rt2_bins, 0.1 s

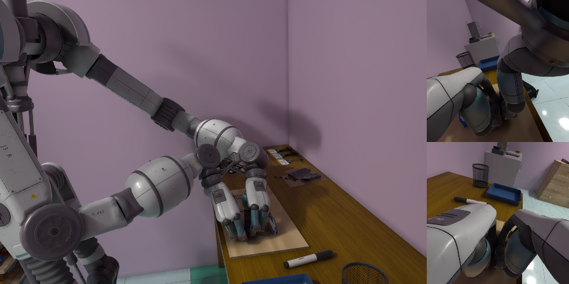R 603 -73 9, 30 14 -94, 12 -99 -10, 0, tips 23 48 134, 29 68 136, 9 56 78. L 626 -70 9, -24 -23 -94, -33 93 -15, 0, tips 21 -49 132, 28 -64 137, 9 -56 79. Base. Camera 606 -849 535, -8 96 -28, 99 6 -8

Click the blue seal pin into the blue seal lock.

0 128 128 128 128 128 128 254 128 128 128 128 128 128 128 128 128 128 128 128 128 128 128 255 128 129 128 127 127 129 128 128 128 128 128 128
